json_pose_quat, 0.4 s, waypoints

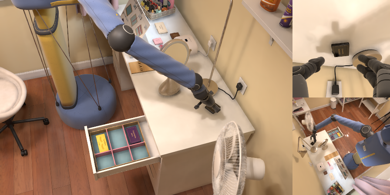R 846 -711 229, 47 33 -82, -46 89 9, 92, tips 0 -58 176, 15 56 178, -15 56 178. Base. Camera 291 -1694 1558, 10 62 -77, 99 -14 2
{"arm": {"position": [0.846, -0.711, 0.229], "rotation": [0.281, -0.211, 0.929, 0.114], "gripper": 0.092, "thumb": [0.000, -0.058, 0.176], "index": [0.015, 0.056, 0.178], "middle": [-0.015, 0.056, 0.178]}, "base": [0.000, 0.000, 0.000]}

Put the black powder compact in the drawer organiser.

{"arm": {"position": [0.854, -0.708, 0.208], "rotation": [0.281, -0.211, 0.929, 0.113], "gripper": 0.083, "thumb": [0.000, -0.053, 0.176], "index": [0.015, 0.052, 0.178], "middle": [-0.015, 0.052, 0.178]}}
